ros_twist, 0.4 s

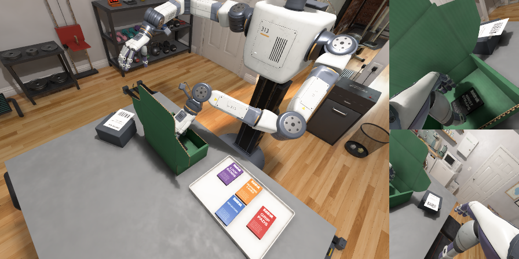R 553 -402 212, 26 5 -97, 95 17 26, 96, tips 15 -12 123, 21 106 124, 4 106 125, -13 107 122, -28 104 102. L 610 -56 65, 3 0 -100, -99 10 -3, 66, tips 15 -4 125, 21 -85 126, 4 -85 126, -13 -85 122, -28 -82 110. Base. Camera 930 329 655, -51 -45 -73, -72 69 8

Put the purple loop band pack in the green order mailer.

right_twist: {linear: {x: 0.000, y: 0.000, z: 0.000}, angular: {x: 0.00, y: 0.00, z: 0.00}}
right_gripper: {position: 0.096}
right_thumb: {thumb_x: 0.000, thumb_y: 0.000, thumb_z: 0.000}
right_index: {index_x: 0.000, index_y: 0.000, index_z: 0.000}
right_middle: {middle_x: 0.000, middle_y: 0.000, middle_z: 0.000}
right_ring: {ring_x: 0.000, ring_y: 0.000, ring_z: 0.000}
right_little: {little_x: 0.000, little_y: 0.000, little_z: 0.000}
left_twist: {linear: {x: -0.037, y: 0.124, z: 0.129}, angular: {x: 0.00, y: 0.01, z: -0.81}}
left_gripper: {position: 0.071}
left_thumb: {thumb_x: 0.000, thumb_y: -0.006, thumb_z: 0.000}
left_index: {index_x: 0.000, index_y: 0.000, index_z: 0.000}
left_middle: {middle_x: 0.000, middle_y: 0.000, middle_z: 0.000}
left_ring: {ring_x: 0.000, ring_y: 0.000, ring_z: 0.000}
left_little: {little_x: 0.000, little_y: -0.006, little_z: -0.001}
cmd_vel: {linear: {x: 0.000, y: 0.000}, angular: {z: 0.000}}
